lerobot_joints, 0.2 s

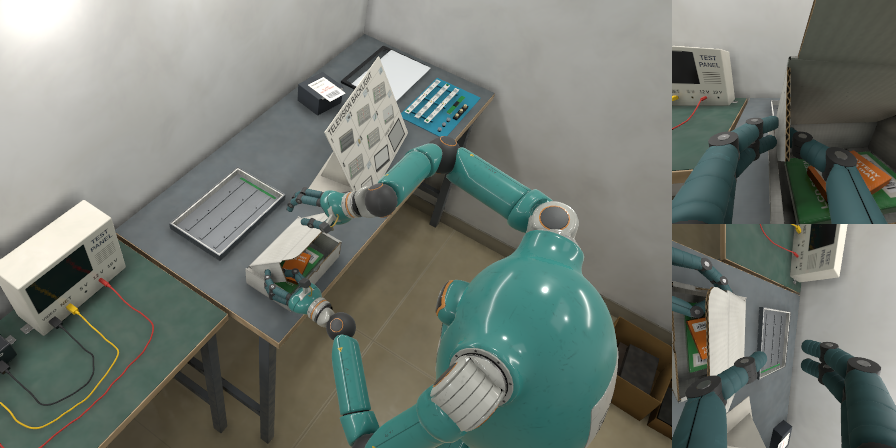R joints 98 37 -59 109 40 -91 73, 573 26 286, 78 15 -60, 59 13 80, 37, tips 0 -28 145, 12 27 146, -12 26 146. L joints 29 22 -30 108 -36 -41 148, 593 101 99, 99 -15 -7, -15 -99 0, 2, tips 0 5 144, 12 -13 148, -12 -15 146. Torso joints 454. Base. Camera 46 828 1386, 30 -57 -76, -83 -56 9
{"right_j1.pos": 97.7, "right_j2.pos": 36.9, "right_j3.pos": -58.7, "right_j4.pos": 108.7, "right_j5.pos": 40.3, "right_j6.pos": -90.8, "right_j7.pos": 73.3, "right_grip.pos": 29, "right_thumb_x.pos": 0.0, "right_thumb_y.pos": -27.6, "right_thumb_z.pos": 145.4, "right_index_x.pos": 11.5, "right_index_y.pos": 27.1, "right_index_z.pos": 146.4, "right_middle_x.pos": -11.5, "right_middle_y.pos": 26.4, "right_middle_z.pos": 146.1, "left_j1.pos": 29.0, "left_j2.pos": 21.7, "left_j3.pos": -30.3, "left_j4.pos": 108.3, "left_j5.pos": -36.3, "left_j6.pos": -41.0, "left_j7.pos": 147.8, "left_grip.pos": 1, "left_thumb_x.pos": 0.0, "left_thumb_y.pos": 4.8, "left_thumb_z.pos": 143.7, "left_index_x.pos": 11.5, "left_index_y.pos": -12.8, "left_index_z.pos": 148.2, "left_middle_x.pos": -11.5, "left_middle_y.pos": -15.2, "left_middle_z.pos": 145.9, "t1.pos": 454.0, "forward.pos": 0.0, "left.pos": 0.0, "turn_left.pos": 0.0}

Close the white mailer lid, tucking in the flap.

{"right_j1.pos": 97.7, "right_j2.pos": 36.9, "right_j3.pos": -58.7, "right_j4.pos": 108.7, "right_j5.pos": 40.2, "right_j6.pos": -90.8, "right_j7.pos": 73.4, "right_grip.pos": 30, "right_thumb_x.pos": 0.0, "right_thumb_y.pos": -27.3, "right_thumb_z.pos": 145.5, "right_index_x.pos": 11.5, "right_index_y.pos": 27.5, "right_index_z.pos": 146.4, "right_middle_x.pos": -11.5, "right_middle_y.pos": 27.3, "right_middle_z.pos": 146.0, "left_j1.pos": 28.8, "left_j2.pos": 21.6, "left_j3.pos": -30.4, "left_j4.pos": 107.9, "left_j5.pos": -36.3, "left_j6.pos": -40.7, "left_j7.pos": 147.8, "left_grip.pos": 0, "left_thumb_x.pos": 0.0, "left_thumb_y.pos": 5.0, "left_thumb_z.pos": 143.2, "left_index_x.pos": 11.5, "left_index_y.pos": -7.5, "left_index_z.pos": 146.5, "left_middle_x.pos": -11.5, "left_middle_y.pos": -15.9, "left_middle_z.pos": 146.3, "t1.pos": 454.2, "forward.pos": -0.1, "left.pos": 0.1, "turn_left.pos": 0.0}
